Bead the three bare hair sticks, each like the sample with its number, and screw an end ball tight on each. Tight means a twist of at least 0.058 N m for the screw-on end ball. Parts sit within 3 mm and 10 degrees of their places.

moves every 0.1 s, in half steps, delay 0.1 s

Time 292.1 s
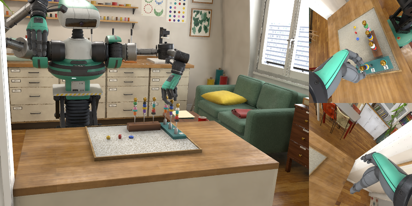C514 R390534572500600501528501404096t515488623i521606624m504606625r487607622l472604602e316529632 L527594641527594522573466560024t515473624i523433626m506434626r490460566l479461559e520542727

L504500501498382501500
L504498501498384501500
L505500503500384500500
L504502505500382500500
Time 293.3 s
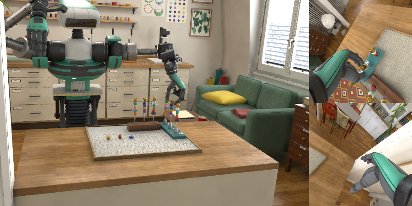C514 R390534572500600501528501404096t515488623i521606624m504606625r487607622l472604602e316528632 L528594641466594499406466500024t515473624i523433626m506434626r490460566l479461559e520542732

L497498511501382502500
L494502510502382501500
L494502508502386501500t500498500i500504499m500504499
L495502505502406501500t500496500i500506499m500506499e491486444
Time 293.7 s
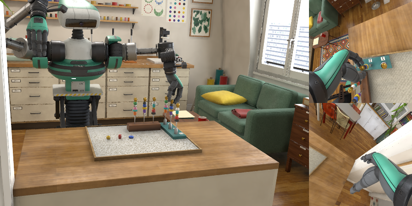C514 R390534572500600501528501404096t515488623i521606624m504606625r487607622l472604602e316529632 L528594641477594474436465431024t515473624i523433626m506434626r490460566l479461559e519540726

L497500505500434500500i500506500m500506500
L497500505500466500500t500496500m500505500
L497502505500490500500t500497500i500504500m500499500
L499500502500504500500t500497500i500505500
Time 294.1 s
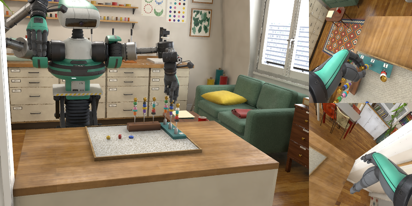C514 R390534572500600501528501404096t515488623i521606624m504606625r487607622l472604602e316529632 L528594642489594467468466412014t516468624i524439626m506440626r490460566l479461559e519539722

Lt499501500i500504500m500498500
L499500504500506500500t500496499i500502499m500504499
L499500504500508500500t500494498i499503498m500506498r500500497l500500497
L501500502500524500500
